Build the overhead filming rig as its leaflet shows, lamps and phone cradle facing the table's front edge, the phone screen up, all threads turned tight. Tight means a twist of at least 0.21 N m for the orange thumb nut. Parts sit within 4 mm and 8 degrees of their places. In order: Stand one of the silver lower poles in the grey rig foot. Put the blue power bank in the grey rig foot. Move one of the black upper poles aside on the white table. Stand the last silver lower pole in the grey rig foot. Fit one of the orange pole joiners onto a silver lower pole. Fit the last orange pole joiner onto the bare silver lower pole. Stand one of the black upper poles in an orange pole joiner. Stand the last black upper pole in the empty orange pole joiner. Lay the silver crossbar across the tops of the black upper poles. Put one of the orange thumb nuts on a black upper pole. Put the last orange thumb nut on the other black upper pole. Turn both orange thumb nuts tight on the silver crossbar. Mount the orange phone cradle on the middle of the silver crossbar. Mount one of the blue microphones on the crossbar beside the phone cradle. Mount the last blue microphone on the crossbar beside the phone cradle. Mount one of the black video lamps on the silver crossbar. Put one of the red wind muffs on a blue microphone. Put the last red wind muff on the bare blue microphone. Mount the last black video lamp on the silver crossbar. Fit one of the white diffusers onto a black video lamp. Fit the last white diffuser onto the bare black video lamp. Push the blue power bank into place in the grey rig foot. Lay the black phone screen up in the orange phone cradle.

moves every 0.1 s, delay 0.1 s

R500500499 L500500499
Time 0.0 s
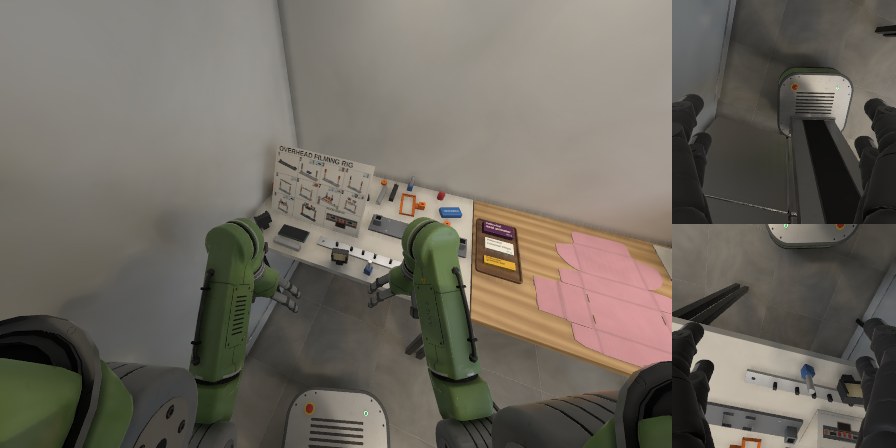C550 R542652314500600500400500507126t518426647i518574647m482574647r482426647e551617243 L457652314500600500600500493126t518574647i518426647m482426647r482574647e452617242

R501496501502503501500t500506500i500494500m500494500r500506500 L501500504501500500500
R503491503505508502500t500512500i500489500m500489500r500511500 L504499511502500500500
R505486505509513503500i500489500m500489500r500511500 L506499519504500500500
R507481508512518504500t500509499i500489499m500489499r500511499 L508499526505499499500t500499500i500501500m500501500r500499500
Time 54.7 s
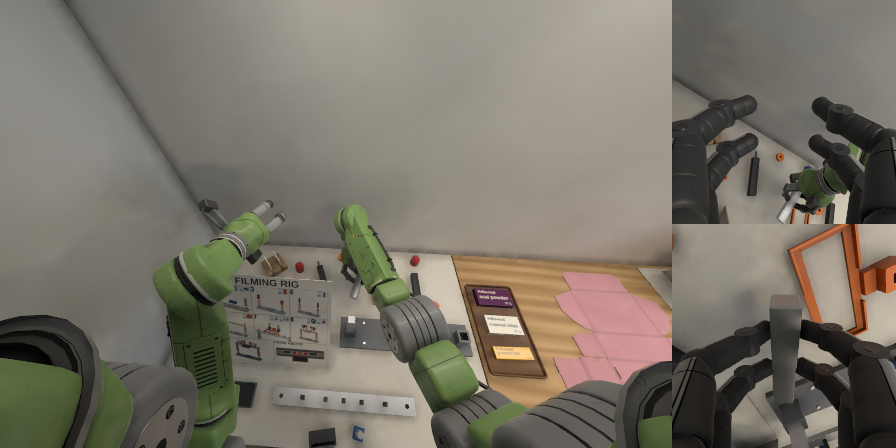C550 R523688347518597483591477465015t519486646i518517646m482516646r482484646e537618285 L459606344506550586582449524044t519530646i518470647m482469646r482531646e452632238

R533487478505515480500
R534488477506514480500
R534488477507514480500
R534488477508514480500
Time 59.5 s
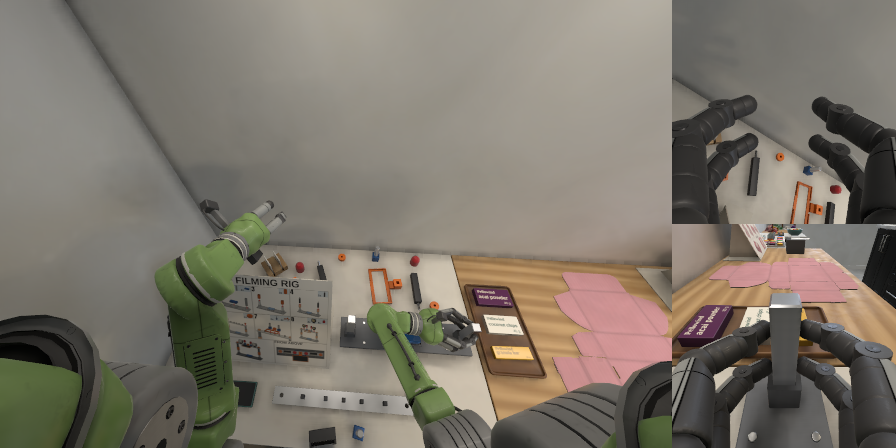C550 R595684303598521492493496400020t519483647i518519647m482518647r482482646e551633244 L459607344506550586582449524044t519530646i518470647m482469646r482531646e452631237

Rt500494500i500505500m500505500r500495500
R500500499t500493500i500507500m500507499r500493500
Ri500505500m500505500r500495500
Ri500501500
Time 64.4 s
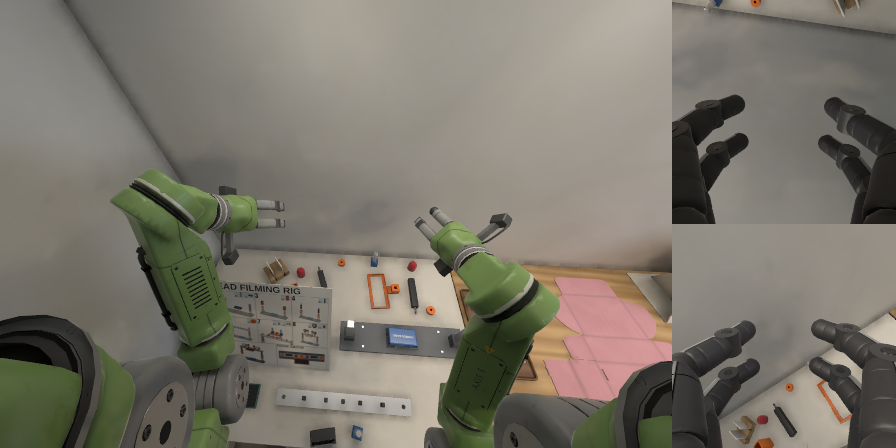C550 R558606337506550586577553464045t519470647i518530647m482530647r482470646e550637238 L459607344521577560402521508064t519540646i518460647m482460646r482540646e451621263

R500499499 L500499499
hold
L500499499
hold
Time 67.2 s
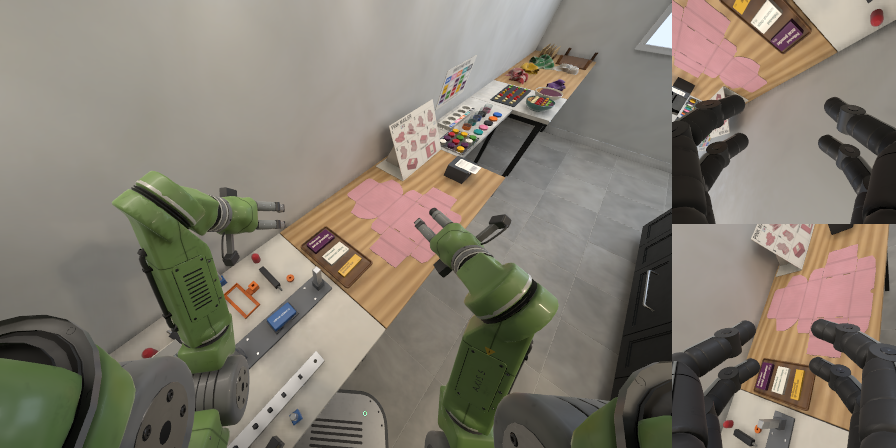C550 R558607337506550586577553464045t519470647i518530647m482530647r482470646e550638238 L459607344521577560402521508064t519540646i518460647m482460646r482540646e450622263

hold
hold
hold
R501500499
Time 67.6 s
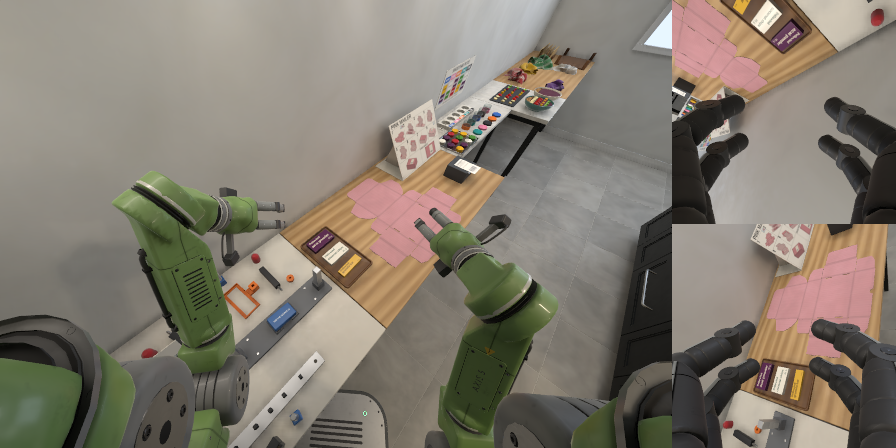C550 R558607337506550586577553464045t519470647i518530647m482530647r482470646e551638238 L459607344521577560402521508064t519540646i518460647m482460646r482540646e451622263

hold
hold
hold
hold
L488504498498495499500
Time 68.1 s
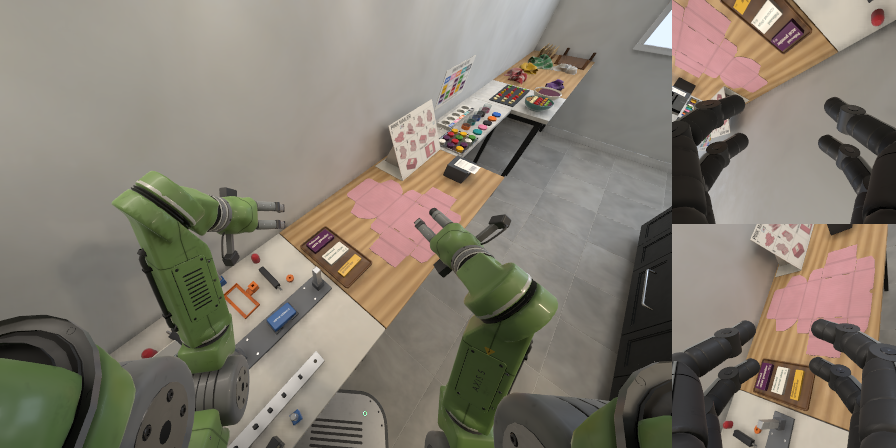C550 R558607337506550586577553464045t519470647i518530647m482530647r482470646e550638238 L459607344521577560402521508064t519540646i518460647m482460646r482540646e451622263

L476509497496489498500
L464513496494483498500
L455516496492479498500
L451518495491478497500
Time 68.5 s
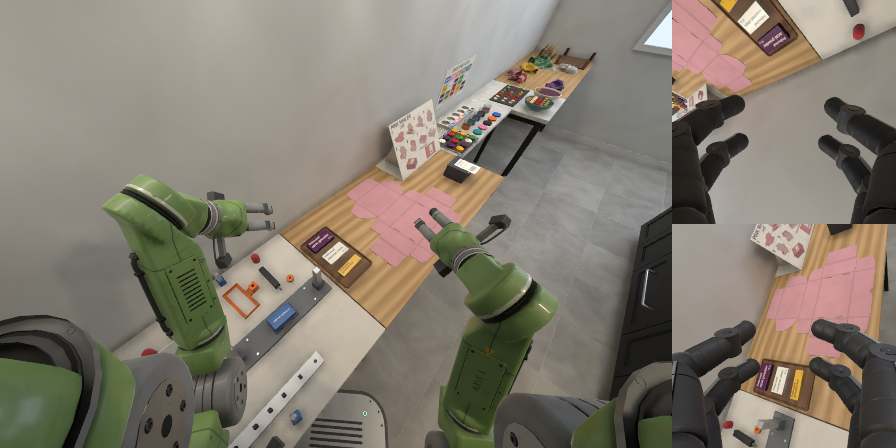C550 R558607337506550586577553464045t519470647i518530647m482530647r482470646e550638238 L447612343512581557403523488064t519540646i518460647m482460646r482540646e449622262

L450519495491478497500
L451519494492477497500
L451519492492477498500
L452520488492477498500
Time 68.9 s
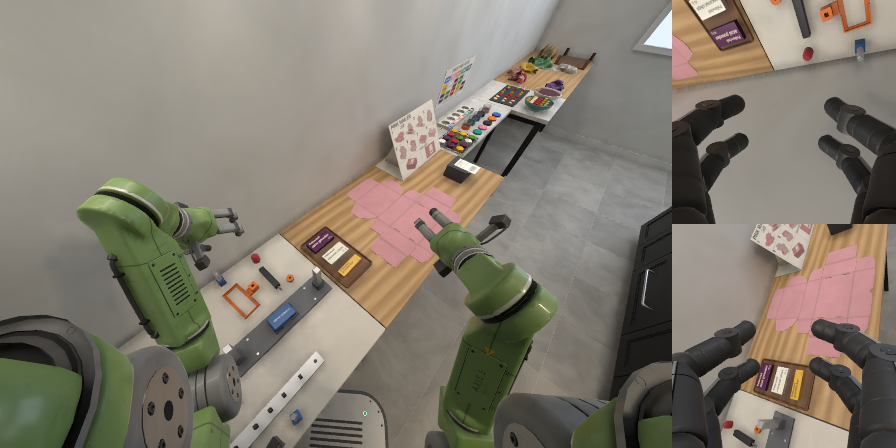C550 R558607337506550586577553464045t519470647i518530647m482530647r482470646e551638238 L425620341499587548415525454064t519540646i518460647m482460646r482540646e447622262

L453521486492478498500
L454521485492478498500
L454521484492478497500e492498503
Re500499498 L454522482493478497500e492495502
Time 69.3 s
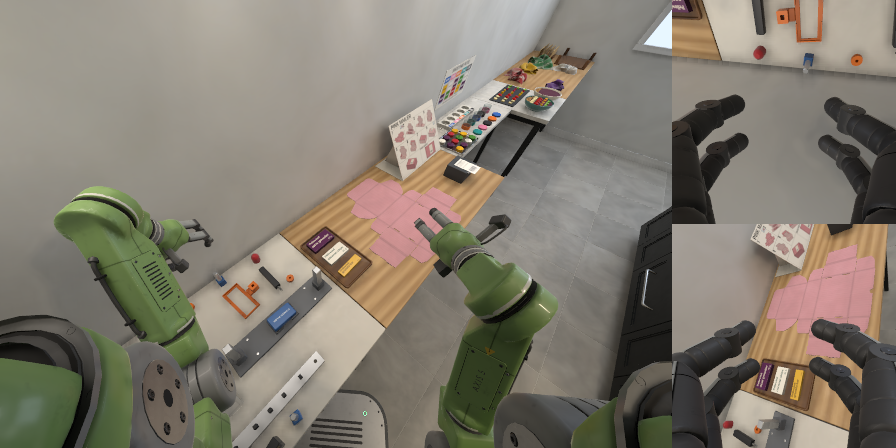C550 R558607337506550586577553464045t519470647i518530647m482530647r482470646e550638237 L404630335489593535435521427064t519540646i518460647m482460646r482540646e443621264

L455522480493478498500
L457521477492478498500
L459520474492479498500
L460520471493479498500
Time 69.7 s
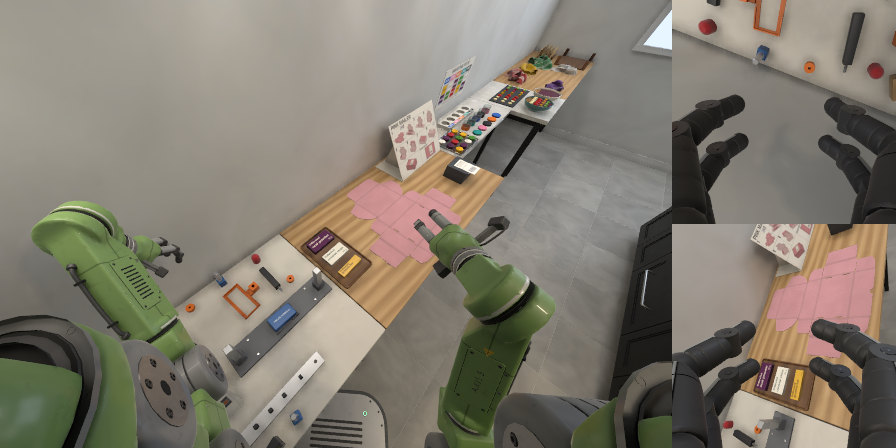C550 R558608337506550586577553464045t519470647i518530647m482530647r482470646e551638237 L385640325485597520463514408064t519540646i518460647m482460646r482540646e438621265

L461521469493479498500
L462520468493479498500
L463520467493479498500
L465519464493479498500
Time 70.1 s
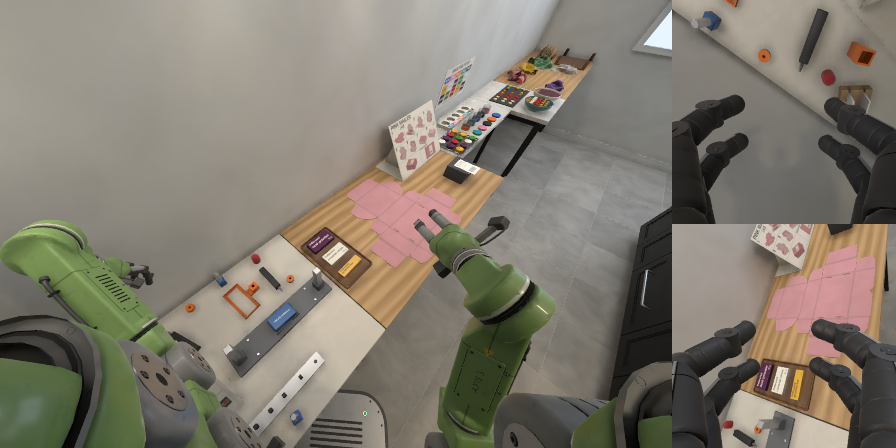C550 R558608337506550586577553464045t519470647i518530647m482530647r482470646e551638237 L368650312485599505494504400064t519540646i518460647m482460646r482540646e431623266

L467519462493480498500
L470518460493481498500
L473518458493481498500
L474517456493481498500
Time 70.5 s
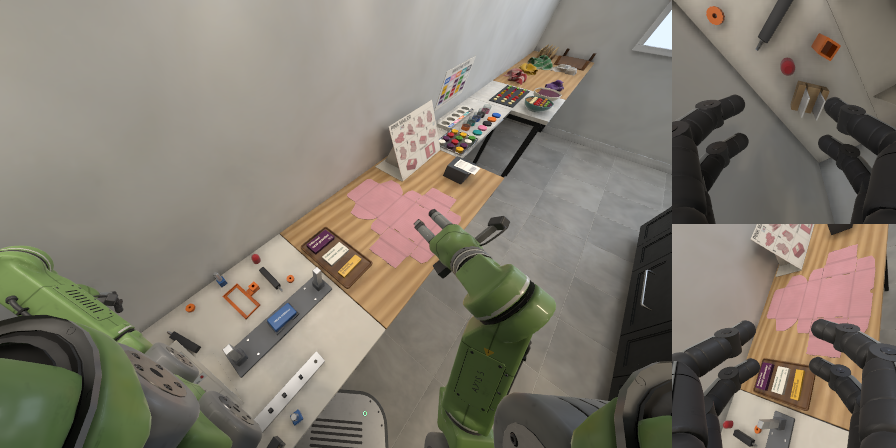C550 R558608337506550586577553464045t519470647i518530647m482530647r482470646e551638237 L354658295490599491524494403064t519540646i518460647m482460646r482540646e423623265

L475517455493481498500
L476517455493481498500
L477517454493481497500
L480517453493482497500
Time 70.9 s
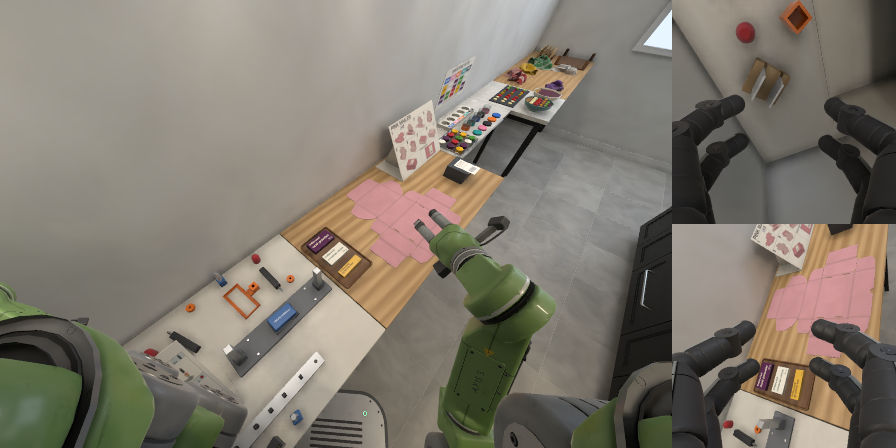C550 R558608337506550586577553464045t519470647i518530647m482530647r482470646e551638237 L343666275499598479550482415064t519540646i518460647m482460646r482540646e413624263

L483516452493483498500
L485516451493484498500
L486516450494484497500
L487516449494484497500
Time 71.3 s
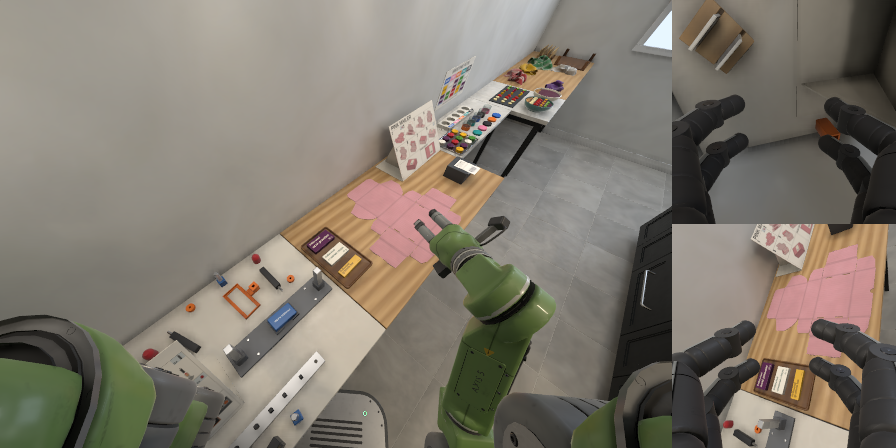C550 R558608337506550586577553464045t519470647i518530647m482530647r482470646e551638237 L336674254511595471569472433064t519540646i518460647m482460646r482540646e403623258

L487516450494484498500
L489514457494487498500
L492510466495490498500
L495507477497493499500
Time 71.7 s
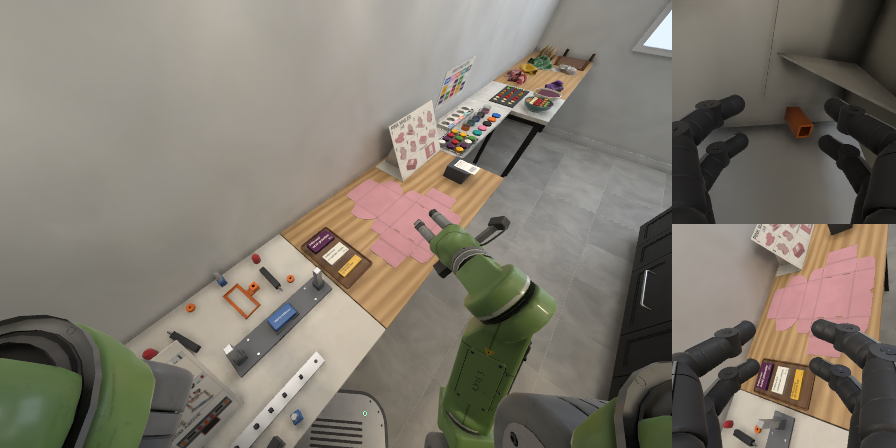C550 R558608337506550587577553464045t519470647i518530647m482530647r482470646e551638238 L331681235523591466580463452064t519540646i518460647m482460646r482540646e393620252

L497503486498495500500
L499501494
hold
hold
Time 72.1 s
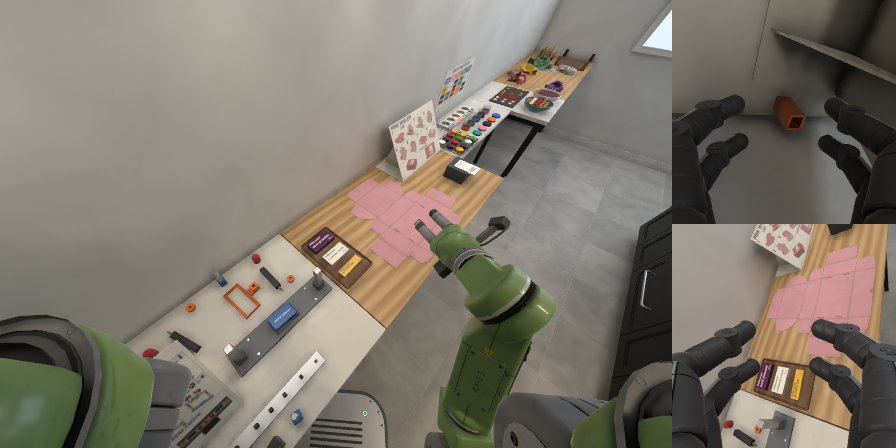C550 R558608337506550586577553464045t519470647i518530647m482530647r482470646e551638238 L329683229526590466582461458064t519540646i518460647m482460646r482540646e390619250

hold
L501499500
hold
L502501497t500502500i500498500m500498500r500502500
L502506492
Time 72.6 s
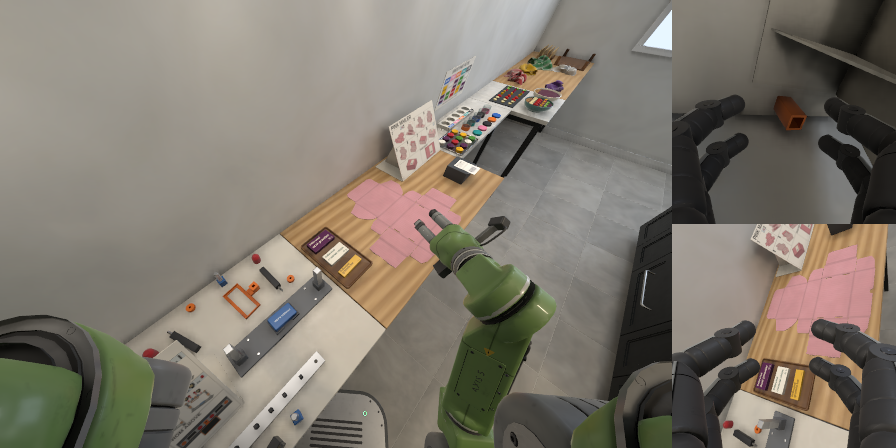C550 R558608337506550586577553464045t519470647i518530647m482530647r482470646e551638237 L329682229525590466582461458064t519540646i518460647m482460646r482540646e391619250

L502512487499500500500
L502516482498501500500
L504519479
L504520479499501500500
